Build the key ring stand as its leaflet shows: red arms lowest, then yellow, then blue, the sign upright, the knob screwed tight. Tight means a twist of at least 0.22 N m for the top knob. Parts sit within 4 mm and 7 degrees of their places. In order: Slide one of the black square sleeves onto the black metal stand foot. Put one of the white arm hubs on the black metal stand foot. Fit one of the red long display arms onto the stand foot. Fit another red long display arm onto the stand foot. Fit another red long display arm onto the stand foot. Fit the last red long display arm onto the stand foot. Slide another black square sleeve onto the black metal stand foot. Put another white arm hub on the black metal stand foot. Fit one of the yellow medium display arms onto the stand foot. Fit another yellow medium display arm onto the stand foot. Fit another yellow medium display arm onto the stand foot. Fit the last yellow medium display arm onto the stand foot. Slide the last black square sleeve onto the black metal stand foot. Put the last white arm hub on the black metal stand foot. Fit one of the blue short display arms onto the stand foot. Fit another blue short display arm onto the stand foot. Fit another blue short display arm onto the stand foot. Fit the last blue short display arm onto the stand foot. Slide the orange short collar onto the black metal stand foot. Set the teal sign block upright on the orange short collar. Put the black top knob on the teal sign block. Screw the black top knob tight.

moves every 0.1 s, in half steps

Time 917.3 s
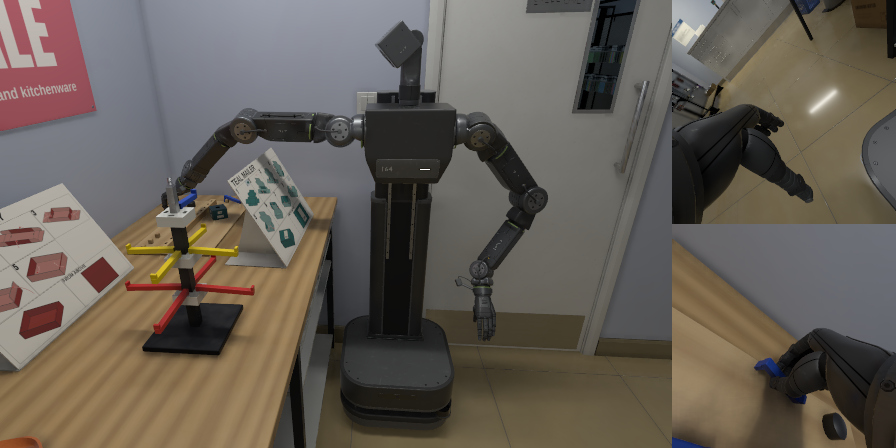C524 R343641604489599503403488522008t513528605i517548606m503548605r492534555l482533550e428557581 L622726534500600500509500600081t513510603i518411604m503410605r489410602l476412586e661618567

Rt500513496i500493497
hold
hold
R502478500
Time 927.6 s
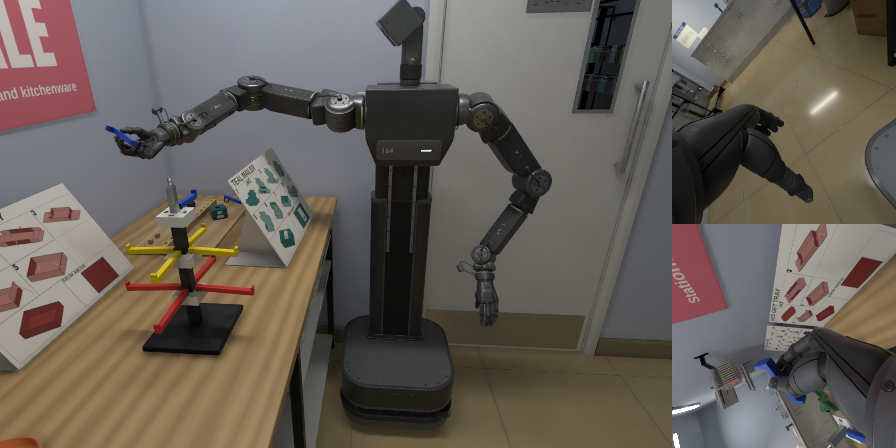C524 R374546487479453414446578470007t514528605i518548605m504548605r492534555l482533550e433533594 L622711534500600500509500600081t513510603i518411604m503410605r489410602l476412586e661603567

R476496488468516462500
R476496490468516462500
R478498490470516460500
R480500490470516460500
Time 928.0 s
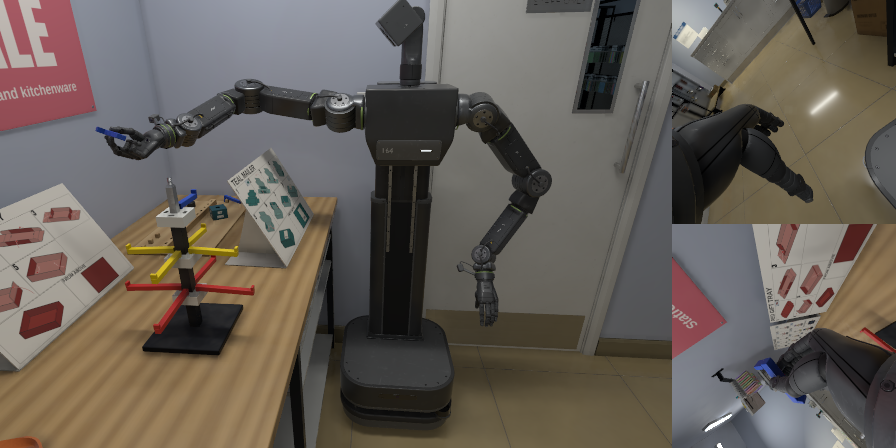C524 R369546486461445426460582459007t514528605i518548605m504548605r492534555l482533550e431535591 L622711534500600500509500600081t513510603i518411604m503410605r489410602l476412586e661603567

R482502488470516460500
R482502488472516464500
R484502490474514466500
R488504490478512470500
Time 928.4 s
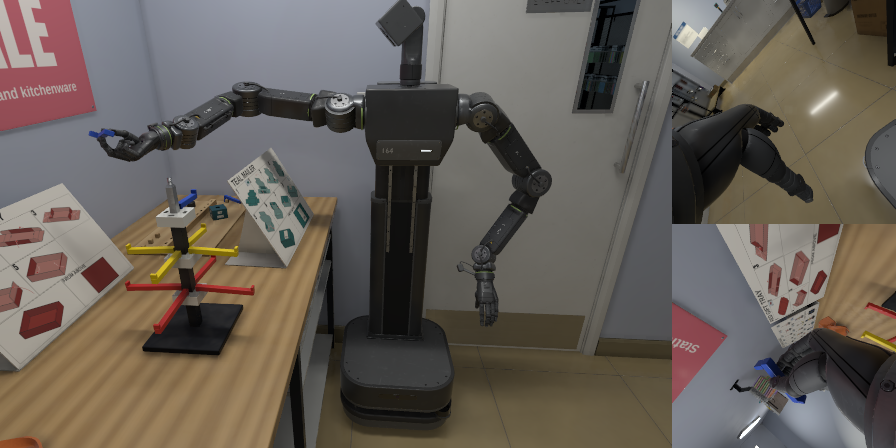C524 R365546484445444439473582449007t514528605i518548605m504548605r492534555l482533550e430537587 L622711534500600500509500600081t513510603i518411604m503410605r489410602l476412586e661603567

hold
R498502498492504488500
hold
R502498502
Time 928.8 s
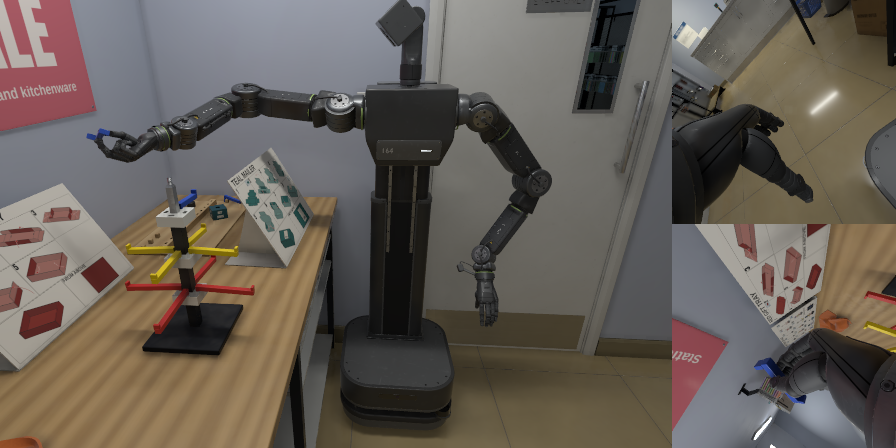C524 R364547484439445443477581446007t514528605i518548605m504548605r492534555l482533550e430537585 L622711534500600500509500600081t513510603i518411604m503410605r489410602l476412586e661603567

R502496500500500500500
hold
hold
R504498502
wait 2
R498500498494504492500
